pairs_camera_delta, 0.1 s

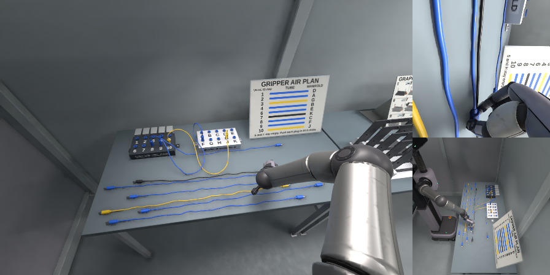R 319 164 769, 71 44 55, -10 -71 69, 1, tips 12 30 104, 13 51 105, 6 37 56, -8 34 50. Base. Camera 677, 0 -70 -72

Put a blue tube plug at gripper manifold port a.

position x=-3 y=-14 z=-15 rotation rx=+0.2 ry=-1.1 rz=+1.5 grip=-1 thumb thumb_x=+1 thumb_y=+12 thumb_z=-4 index index_x=+2 index_y=-13 index_z=-4 middle middle_x=+0 middle_y=+0 middle_z=-2 ring ring_x=+0 ring_y=+1 ring_z=-2
